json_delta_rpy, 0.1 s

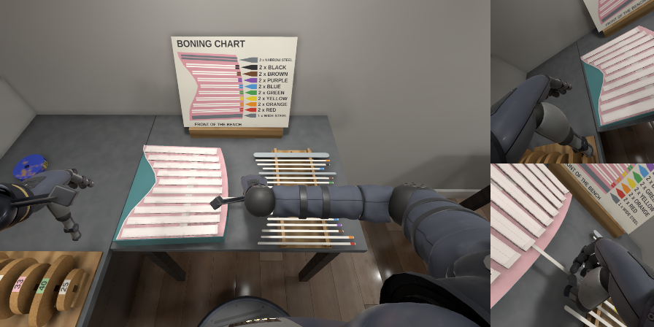R 463 -102 806, 3 -2 -100, 99 -11 3, 0, tips 17 38 106, 19 55 108, 7 44 71, -10 40 63, -21 40 57. L 401 268 1033, 0 0 -100, -100 0 0, 96, tips 15 12 123, 21 -106 124, 4 -106 125, -13 -107 122, -28 -104 102. Base. Head -13 53. Camera 122 -16 1468, 58 -13 -80, -22 -98 0

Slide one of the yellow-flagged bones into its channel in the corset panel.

{"right": {"position": {"x": 2.1, "y": 12.5, "z": -0.3}, "rotation": {"roll": 0.1, "pitch": 0.3, "yaw": 0.0}}}
